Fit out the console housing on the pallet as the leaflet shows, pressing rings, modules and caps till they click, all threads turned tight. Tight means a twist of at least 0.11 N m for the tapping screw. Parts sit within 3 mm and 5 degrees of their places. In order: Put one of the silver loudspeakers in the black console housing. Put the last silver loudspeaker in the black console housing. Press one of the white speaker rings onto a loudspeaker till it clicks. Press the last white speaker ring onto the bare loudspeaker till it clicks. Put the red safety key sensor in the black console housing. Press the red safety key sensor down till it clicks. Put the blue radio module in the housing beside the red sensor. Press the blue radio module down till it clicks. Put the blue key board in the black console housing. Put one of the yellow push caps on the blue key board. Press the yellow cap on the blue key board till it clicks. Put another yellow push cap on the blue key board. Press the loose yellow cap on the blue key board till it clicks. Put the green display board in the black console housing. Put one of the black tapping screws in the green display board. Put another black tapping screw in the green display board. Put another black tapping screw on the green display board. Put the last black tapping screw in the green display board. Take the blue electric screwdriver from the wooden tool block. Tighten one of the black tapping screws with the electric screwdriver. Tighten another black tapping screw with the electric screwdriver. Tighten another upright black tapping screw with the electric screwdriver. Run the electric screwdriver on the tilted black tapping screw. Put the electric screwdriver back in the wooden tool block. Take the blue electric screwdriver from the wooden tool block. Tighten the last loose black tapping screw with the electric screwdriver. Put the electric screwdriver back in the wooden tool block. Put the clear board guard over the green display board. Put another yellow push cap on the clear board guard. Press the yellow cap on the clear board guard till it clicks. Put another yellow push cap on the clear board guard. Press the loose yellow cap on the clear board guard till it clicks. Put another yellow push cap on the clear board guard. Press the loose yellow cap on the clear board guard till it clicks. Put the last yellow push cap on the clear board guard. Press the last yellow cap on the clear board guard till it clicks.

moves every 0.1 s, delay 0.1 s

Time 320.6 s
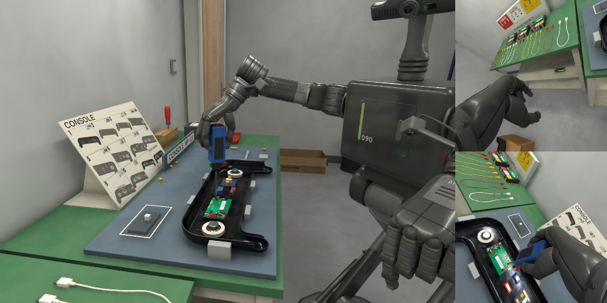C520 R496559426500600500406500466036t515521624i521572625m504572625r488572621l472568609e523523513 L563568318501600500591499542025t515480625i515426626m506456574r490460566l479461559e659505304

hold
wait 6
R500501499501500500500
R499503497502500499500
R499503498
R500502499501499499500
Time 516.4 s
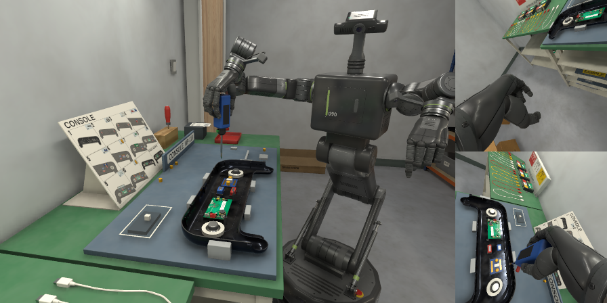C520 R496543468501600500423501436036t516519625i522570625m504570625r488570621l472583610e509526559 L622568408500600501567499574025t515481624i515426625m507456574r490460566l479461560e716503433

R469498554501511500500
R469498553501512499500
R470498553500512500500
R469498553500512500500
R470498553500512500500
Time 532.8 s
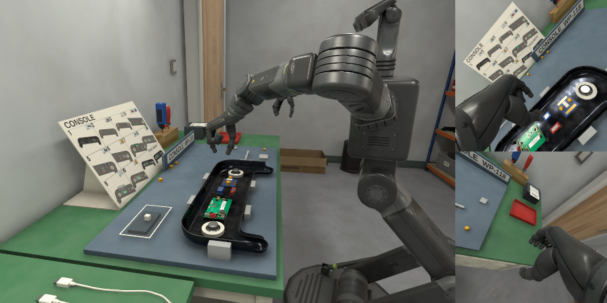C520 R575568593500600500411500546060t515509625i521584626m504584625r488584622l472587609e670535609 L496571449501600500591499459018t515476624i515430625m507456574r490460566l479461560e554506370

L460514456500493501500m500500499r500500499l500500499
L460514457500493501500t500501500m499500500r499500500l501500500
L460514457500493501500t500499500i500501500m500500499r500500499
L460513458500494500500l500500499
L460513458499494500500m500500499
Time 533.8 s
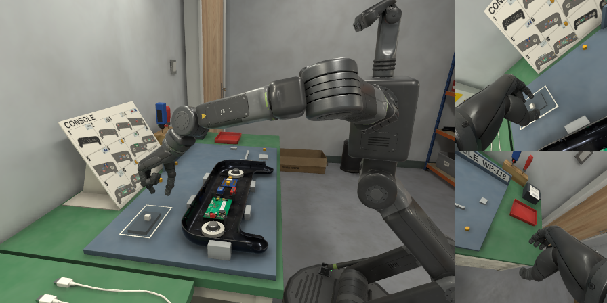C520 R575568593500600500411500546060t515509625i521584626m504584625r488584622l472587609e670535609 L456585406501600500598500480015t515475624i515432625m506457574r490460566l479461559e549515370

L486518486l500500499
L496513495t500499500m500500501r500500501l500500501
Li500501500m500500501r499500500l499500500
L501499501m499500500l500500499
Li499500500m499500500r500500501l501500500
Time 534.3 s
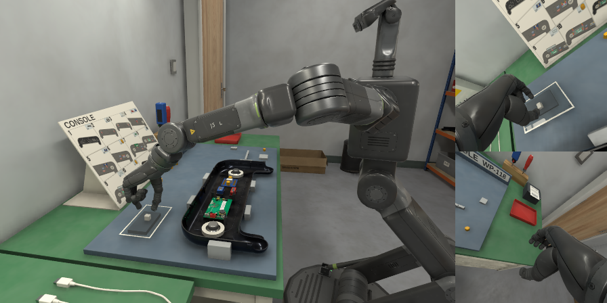C520 R575568593500600500411500546060t515509625i521584626m504584625r488584622l472587609e670535609 L451592400500600501598500482014t515474624i515433625m507457574r490460566l478461559e545518373

Li500499500r500500501l501500501
Lm500500501l500500501
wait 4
L501498501
hold
hold
hold
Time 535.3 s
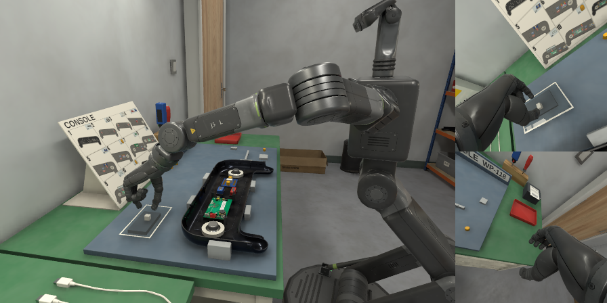C520 R575568593500600500411500546060t515509625i521584626m504584625r488584622l472587609e670535609 L451592401500600501598500482015t515474624i515432625m506457575r490460566l478461560e545518373

L501505500
L501511500499499500500
L500514500
L500514501
L500511500
L501507500
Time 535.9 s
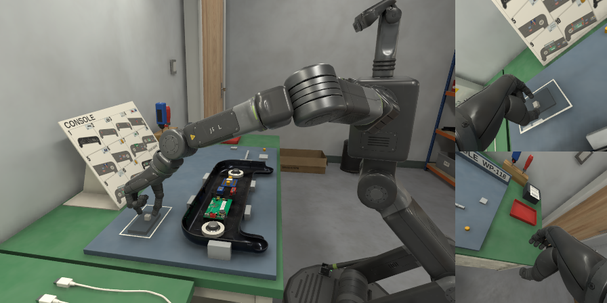C520 R575568593500600500411500546060t515509625i521584626m504584625r488584622l472587609e670535609 L451597401500600500599500483015t515474624i515432625m506457575r490460566l478461560e543519375

L501503500500500500500
hold
hold
Lt500498500i500502500
Lt500496500i500504500
Lt500496500i500505500
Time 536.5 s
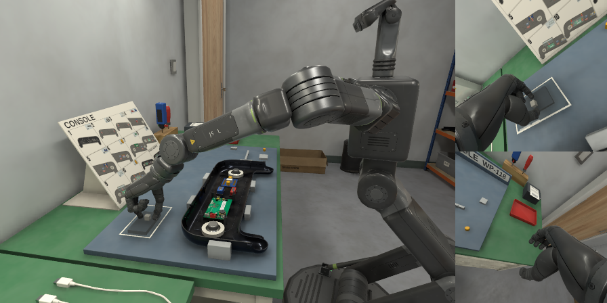C520 R575568593500600500411500546060t515509625i521584626m504584625r488584622l472587609e670535609 L451599401500600500599500483014t515474624i515433625m506457575r490460566l478461560e543519375

Lt500496500i500505500
Lt500497500i500505500
Lt500497500i500505500
Lt500497500i501505500
Lt500496500i501506500
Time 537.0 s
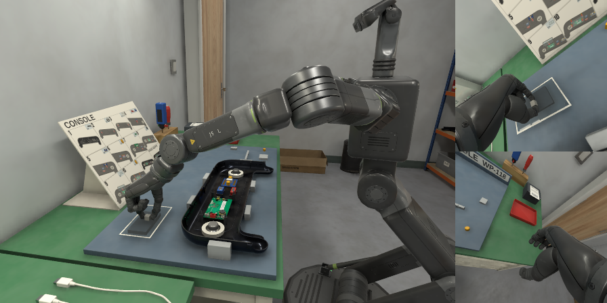C520 R575568593500600500411500546060t515509625i521584626m504584625r488584622l472587609e670535609 L451599401500600500599500483005t515468624i516440626m506457574r490460566l478461560e543519375

Lt500498500i501504499
Lt500492497i501510496m500500498r500500498l501500498
Lt501486495i502515494m500500497r500500497l501500497
Lt502483494i503516493m500500497
Lt502482494i503516494m500500497r500500497l501500497
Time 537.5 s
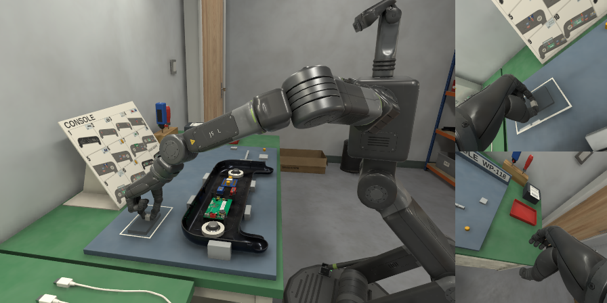C520 R575568593500600500411500546060t515509625i521584626m504584625r488584622l472587609e670535609 L451599400500600500599500483002t515467624i516443625m506457573r490460565l479461558e543519375

Lt502483494m500500497r500500497
Lm500500497l500500498
Lm500500497r500500497l500500498
hold
Lm500500497r500499497l500499498
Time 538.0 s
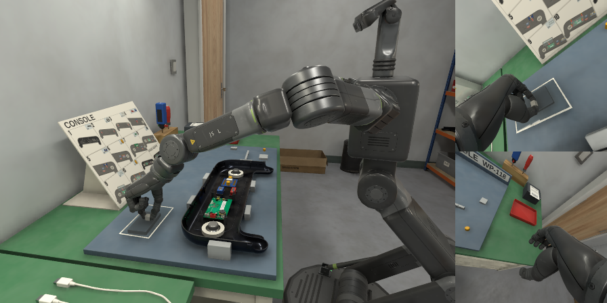C520 R575568593500600500411500546060t515509625i521584626m504584625r488584622l472587609e670535609 L451599401500600500599500483002t515466624i517443625m506456568r490460561l479461555e543519375

L501493501
L504482502m500500497r500499498l500499498
L516475505
L533475511m500499498r500499499l500499499
L546482516500500499500
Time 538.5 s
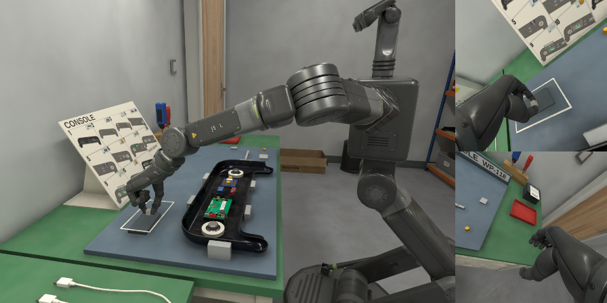C520 R575568593500600500411500546060t515509625i521584626m504584625r488584622l472587609e670535609 L453594401500600500599500483002t515466624i517443626m506456564r490459557l478459552e546517373

L550489518e535537466
L551493520500501499500r500499499e536572468
L552494521e532590480
L553493521500501500500e529580492
L555494518e527559498
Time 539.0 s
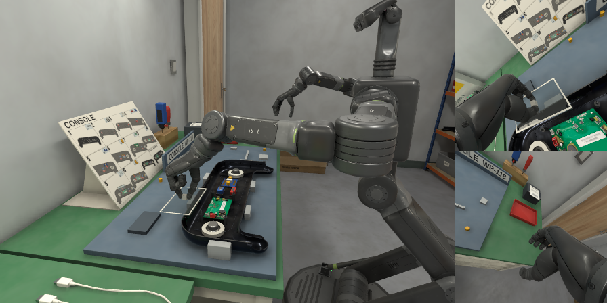C520 R575568593500600500411500546060t515509625i521584626m504584625r488584622l472587609e670535609 L477588410500600500598500482002t515466624i517443626m506455563r490458556l478459551e563541358

L551497517e524539499
L536507512
L519513506
L506511502
Lt503484495m500500499r499499499
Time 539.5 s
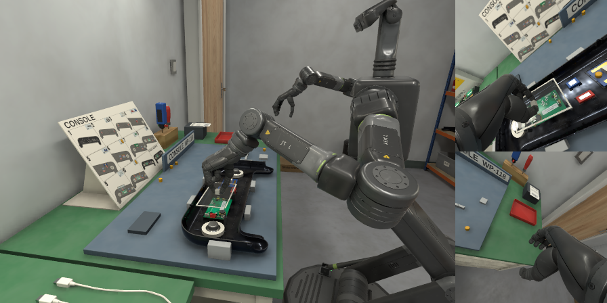C520 R575568593500600500411500546060t515509625i521584626m504584625r488584622l472587609e670535609 L497589417500600500598500482002t515466624i517443626m506455563r490458556l478459551e573561357

L500500500
hold
hold
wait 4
L499500500
hold
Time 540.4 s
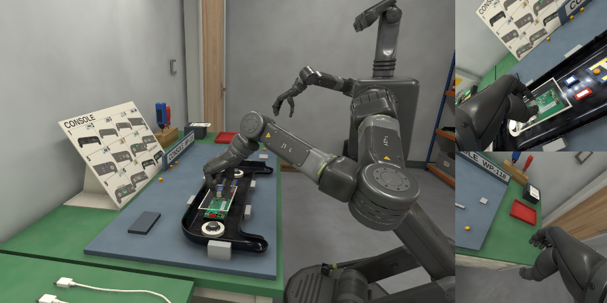C520 R575568593500600500411500546060t515509625i521584626m504584625r488584622l472587609e670535609 L497590417500600500598500482002t516466624i517443626m506455562r489457556l478459551e574561357

L499500501
hold
hold
L499502500500499502500
L499504500500498503500
L500505500
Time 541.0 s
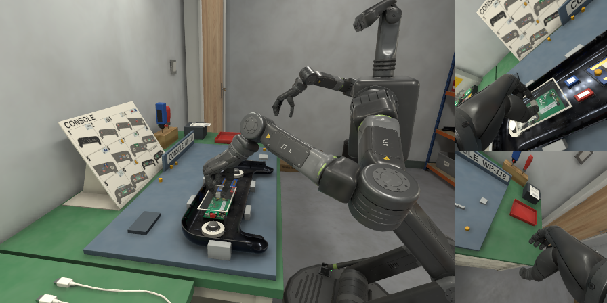C520 R575568593500600500411500546060t515509625i521584626m504584625r488584622l472587609e670535609 L497591417499600500599501483002t516466624i517443626m506455562r489457556l478459551e574561357

L500503500
L500503500
hold
L500501501
hold
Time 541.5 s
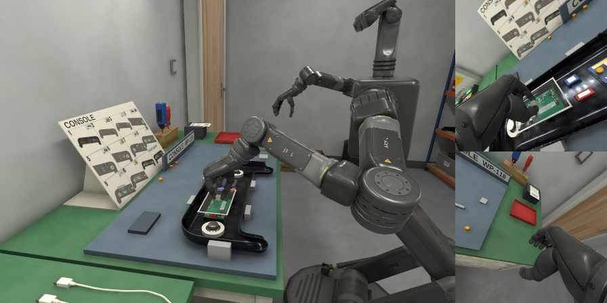C520 R575568593500600500411500546060t515509625i521584626m504584625r488584622l472587609e670535609 L497593417498600500599502484002t516466624i517443626m506455562r489457556l478459551e575563357

hold
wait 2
L500503500
L500507500499500501500t502487496i501512495
Lt501496499i500504499
Lt500501500i500499500
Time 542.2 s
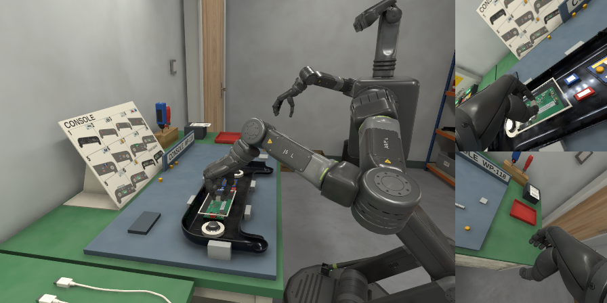C520 R575568593500600500411500546060t515509625i521584626m504584625r488584622l472587609e670535609 L497594417497600499599502484002t516466624i516443625m506455562r489457556l478459551e576563358

Lt500501500i501499500
Lt500502500i500498500
Lt500502500i500498500
Lt500505500i499494500m500500502r500501501l500501501
Lr500501502l500501504
Lm500501507r500502506l500501503
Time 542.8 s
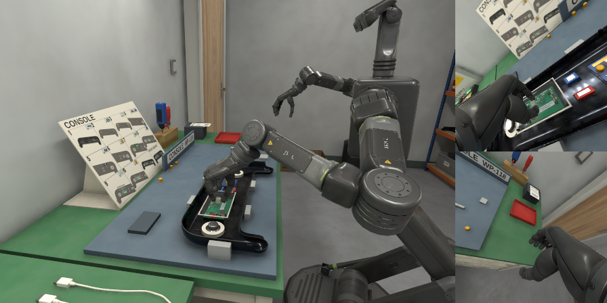C520 R575568593500600500411500546060t515509625i521584626m504584625r488584622l472587609e670535609 L497595417497600499599503484009t516470624i516438626m506455563r490457556l478459551e576564358

Lm500501504r500501504l501501506
L500498501m500501507r501503504
L500491501m500500505r501502503l501501504
L501482504t499503500i499498499m500500505r500501503
L503476516500504499500t499509500i499492499
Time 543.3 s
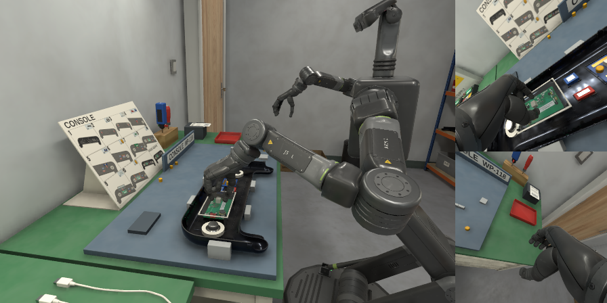C520 R575568593500600500411500546060t515509625i521584626m504584625r488584622l472587609e670535609 L497594417497600499599503484013t515473624i516434626m506457572r490461563l478461558e575563358

L506474531500507499500t500507500
L508473540500510499500i500494500r500499501e471453501
L509473544500510499500r500499501e471436501
L509473544500511499500r500499501e473418505
L509473543501510499500r500500501e477413514
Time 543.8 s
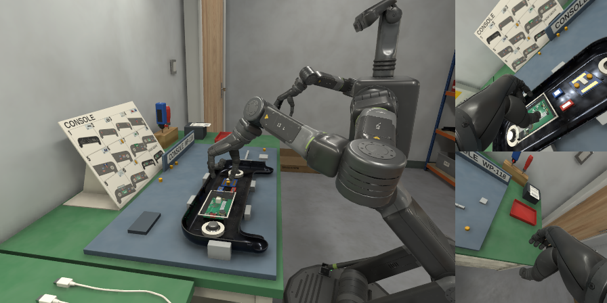C520 R575568593500600500411500546060t515509625i521584626m504584625r488584622l472587609e670535609 L500581431498600499596502472024t515480624i515426625m506457574r490460565l478461559e564545358

L509474542501510499500r500500501e480422523
L509476541501510499500e484438525
L507481533501508499500e488459522
L505487523501505499500
L502493511
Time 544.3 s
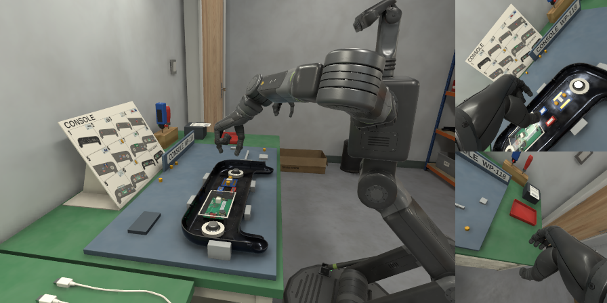C520 R575568593500600500411500546060t515509625i521584626m504584625r488584622l472587609e670536609 L504570451499600499590500457025t515481624i515426625m506457574r490460566l479461559e555509367

hold
L500499500501501500500
hold
hold
hold
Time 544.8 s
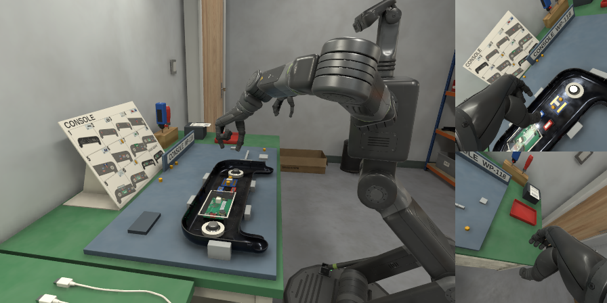C520 R575568593500600500411500546060t515509625i521584626m504584625r488584622l472587609e670536609 L505568454500600500589500455025t515481624i515426625m506457574r490460566l479461559e554507369

B500502504
B499509517
B497518535
B495525551
B494530561
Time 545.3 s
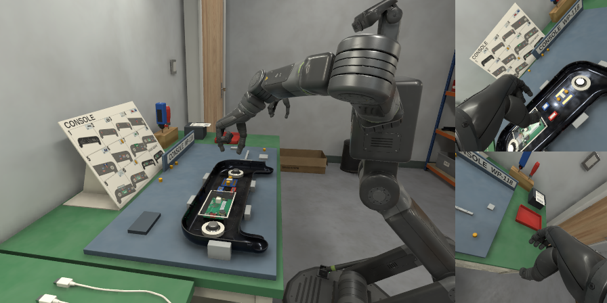C520 R566568585500600499408500539060t515509625i521584626m504584625r488584622l472587609e662536607 L505568441500600499592500461025t515481624i515426625m506457574r490460566l479461559e559507362

L500500497 B494532564
B494529558
B495524549
L502498503499500500500 B497517535
L501498504 B499508517
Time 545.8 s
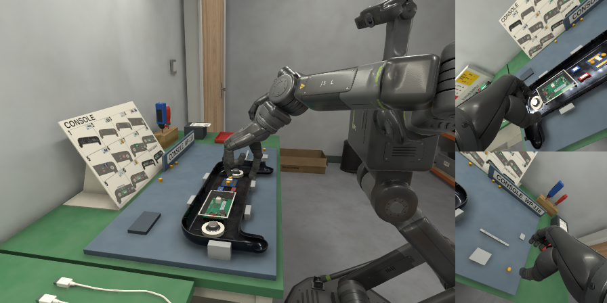C520 R540567550500600500402500518060t515509625i521584626m504584625r488584622l472587609e626536593 L513568396500600500598500482025t515481624i515426625m506457574r490460566l479461559e585507330

B500505511
B502510521
B503520540
B503528554
B503533561
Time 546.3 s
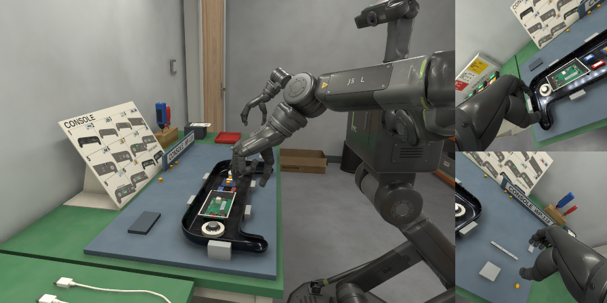C520 R530568538500600499400500509060t515509625i521584626m504584625r488584622l472587609e615536588 L517568382500600499600500491025t515481624i515426625m506457574r490460566l479461559e592507323

B504533562
B503530557
B502523546
B502514529
B501505511
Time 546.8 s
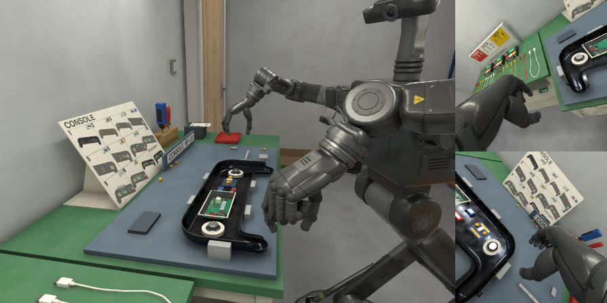C520 R512568498500600500401500489060t515509625i521585626m504584625r488584622l472587609e584536566 L531568343500600500599500512025t515481624i515426625m506457574r490460566l479461559e617507302

hold
hold
hold
hold
hold
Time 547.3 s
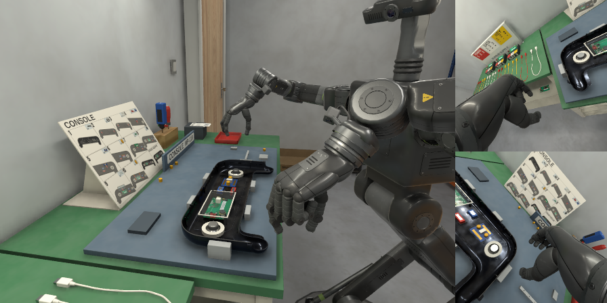C520 R512568498500600500401500488060t515509625i521584626m504584625r488584622l472587609e581536564 L532568344500600499599500512025t515481624i515426625m506457574r490460566l479461559e620507301

hold
hold
hold
hold
Rt500497500i500504500m500494498r500499499
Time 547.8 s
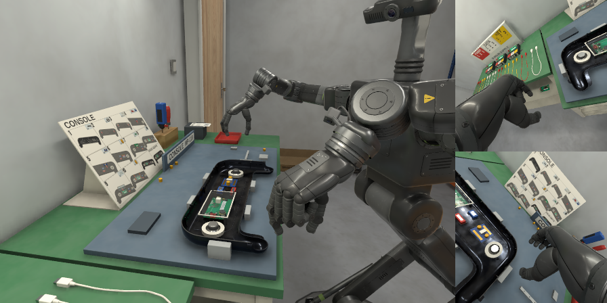C520 R512568498500600500401500488060t515509625i521584626m504584625r488584622l472587609e581536564 L532568343500600500599500512025t515481624i515426625m506457574r490460566l479461559e620507301

Rt500490500i498511500m500478488r500483494l501490501
Rt500483500i496517499m501462467r501461476l504467493
Rt500483499i495516498m502468460r502461457l507453470
Rt500489498m502484467r502476457l505466454
Rm501497481r500494471l502487462
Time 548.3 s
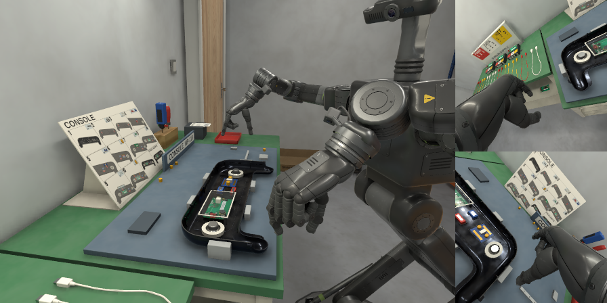C520 R512568498500600500401500488068t515491624i516604624m505545587r489542587l478543590e581536564 L532568343500600500599500512025t515481624i515426625m506457574r490460566l479461559e620507301

Rm500500492r501499491l500499483
Rm500500496r500500498l500502495
R497500499t500502501i500497501r500500497l500501496
R488503494t500508501i499492501
R476507489t500512501i499489501
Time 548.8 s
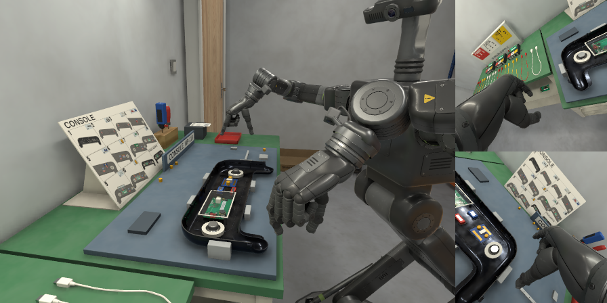C520 R511568497500600500401500488069t515489623i515604624m506544574r490540567l478539560e581536564 L532568343500600500599500512025t515481624i515426625m506457574r490460566l479461559e620507301

R462512482t500513501i500488501
R453515478i500487500
R449517475500501500500i500488500
R448517475t500503498i500489500
R448517475t500507499i500488500
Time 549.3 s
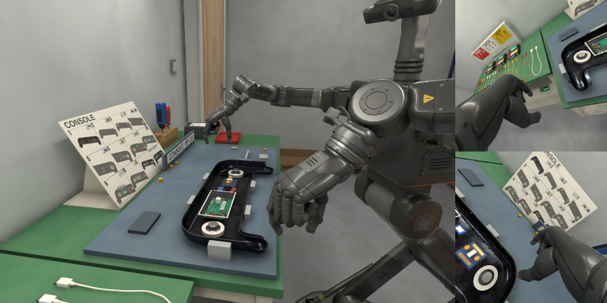C520 R490575488501600500401501488044t515504625i515583625m506543574r490540566l478539559e564540554 L532568343500600499599500512025t515481624i515426625m506457574r490460566l479461559e620507301

R449516476t500510500i500488500
R448516476500501501500t500511500i500489500
R449516477t500511500i500494500
R449516477500501501500t500510500i500496500
R449516476500501501500t500510500
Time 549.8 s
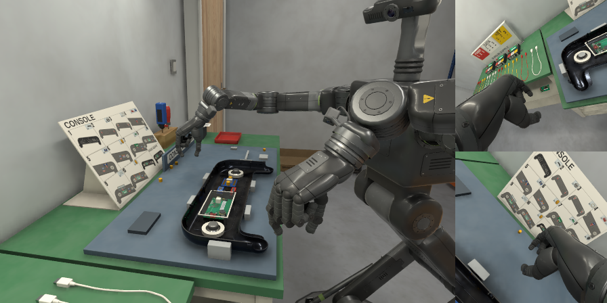C520 R465583476501600500401501489022t515519625i515568626m506543574r490540566l478539559e546545536 L531568343500600500599500512025t515481624i515426625m506457574r490460566l479461559e620507301

R449516477t501508498i502488497m500500499r500501499l501500499
R454517479500501501500t500501500i500499500m500500501r500501500l501500500
R469519486t500504499i500497499m500500501
R485518493t500500501i499506501
R496512500
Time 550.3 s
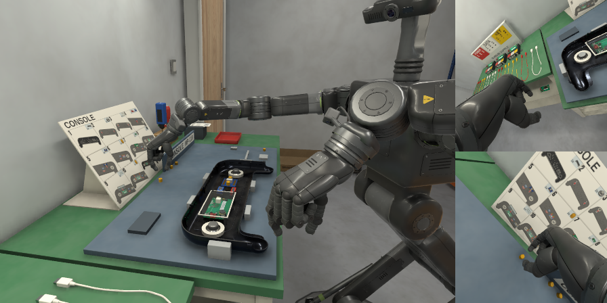C520 R444593465502600500400502490011t515527624i516563625m506543574r490540566l479539559e534547512 L531568343500600500599500513025t515481624i515426625m506457574r490460566l479461559e620507301

hold
R500499502
hold
hold
hold
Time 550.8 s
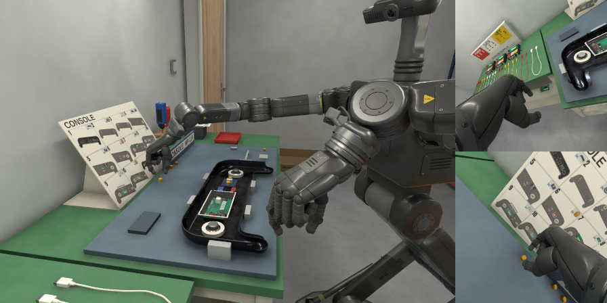C520 R443595466501600500400501491013t515527625i515567625m506543575r490540566l479539559e534548510 L531568343500600500599500512025t515481624i515426625m506457574r490460566l479461559e620507301

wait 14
R502499501
hold
hold
hold
R501504502
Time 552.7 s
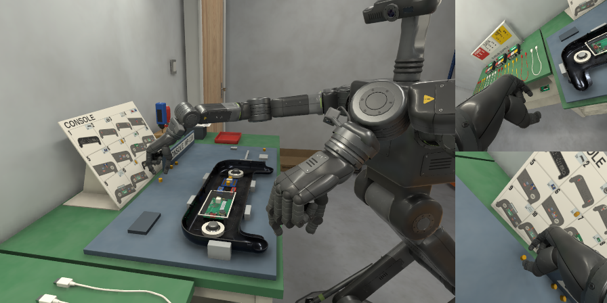C520 R443595466501600500400501491013t515527625i515567625m506543575r490540566l479539559e534548510 L531568343500600500599500512025t515481624i515426625m506457574r490460566l479461559e620507301

R501510502
R501514502500501501500
R501514502
R501511502
R501507502
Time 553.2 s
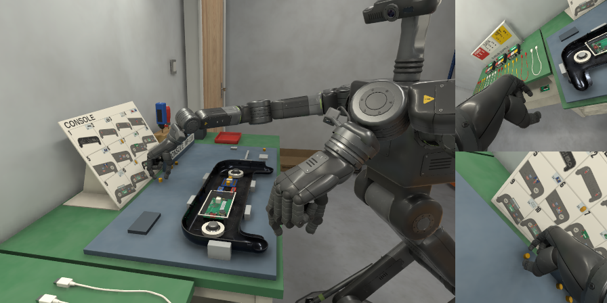C520 R443601466500600500400500491013t515527625i515567625m506543575r490540566l479539559e535550511 L531568343500600500599500512025t515481624i515426625m506457574r490460566l479461559e620507301

hold
hold
hold
Rt500506500i500496500
hold
Rt500506500i500495500
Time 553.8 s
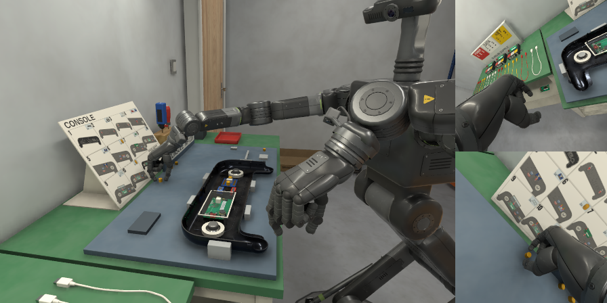C520 R443602466500600500400500491009t515530625i515565625m506543575r490540566l479539559e535551511 L531568343500600500599500512025t515481624i515426625m506457574r490460566l479461559e620507301

Rt499505500i500495500
Rt499505500i500495500
Rt500505500i501495500
Rt501503499i501497499
Rt501507497i501493497m500500498r500500498l500500499
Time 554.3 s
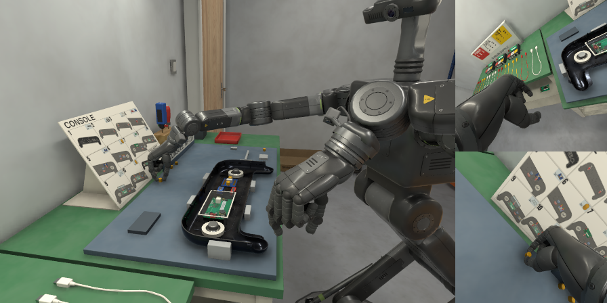C520 R443602466500600500400500491001t515535625i516560626m506543575r490540566l479539559e535551511 L531568343500600500599500512025t515481624i515426625m506457574r490460566l479461559e620507301

Rt501511496i501489496m500500497r500500497l500500497
Rt501512496m500500497
Ri502490497m500500497r500500497l501500497
Rm500500497r500500497
Rm500500497l501501498
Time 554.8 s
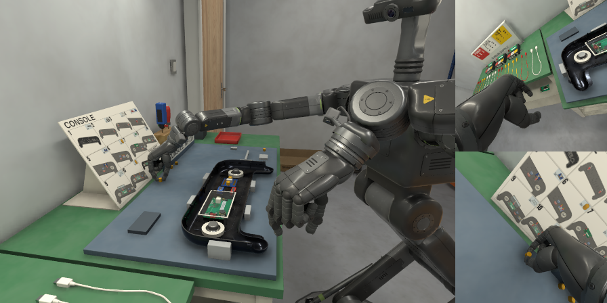C520 R443602466500600500400500491000t515536624i516559625m506544571r490540562l479539556e535551511 L531568343500600500599500512025t515481624i515426625m506457574r490460566l479461559e620507301

Rm500500497r500500497l500501498
hold
R501497500t502511496m500500497r500501497l500500498
R504490499
R509481496500499500500m500500497r500501498l500501498
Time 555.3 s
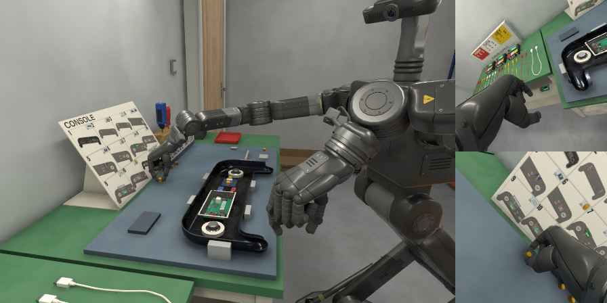C520 R443602466500600500400500491000t515537624i516559625m506544566r490541558l479540553e535551511 L531568343500600500599500512025t515481624i515426625m506457574r490460566l479461559e620507301

R522480487500497500500
R536484477500494500500
R545489472500493500500t503510497i501489496m500501498r500501499l500501499
R548490471500493500500
R548489471500493500500
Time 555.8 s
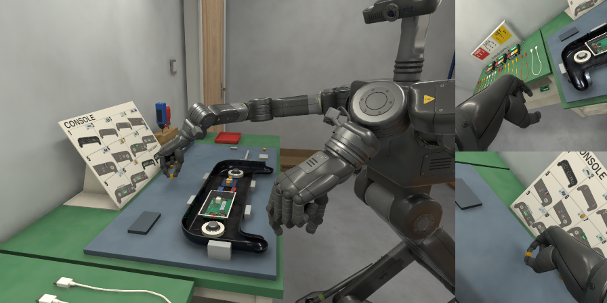C520 R458594456499600500401499484000t515536624i516559625m507545563r490542556l478542551e537549518 L532568343500600500599500512025t515481624i515426625m506457574r490460566l479461559e620507301

R547489471500492499500r499501499
R547489471500492499500
R546489470499493499500
R546489470499493499500
R543491472500493499500
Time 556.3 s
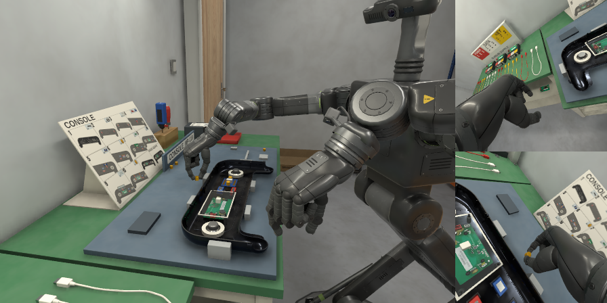C520 R481589441499600500404499472001t516536624i516559625m507545563r490543556l478542551e538548521 L531568343500600500599500512025t515481624i515426625m506457574r490460566l479461559e620507301

R531501481500495499500
R517511490
R507511498500499500500
hold
hold
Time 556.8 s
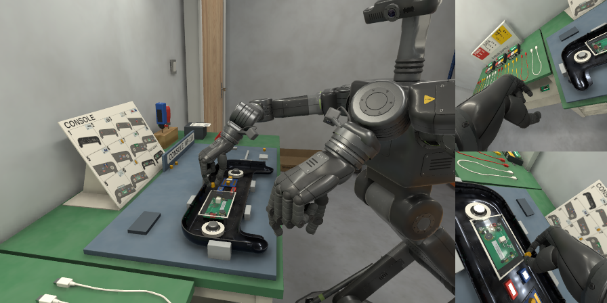C520 R492591434499600500406500466001t516536624i516559625m507545563r489543556l478542551e538550519 L531568343500600500599500512025t515481624i515426625m506457574r490460566l479461559e620507301

R500499501
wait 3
R501502502499500499500t500511497
R500504502
R500504502
R500503501
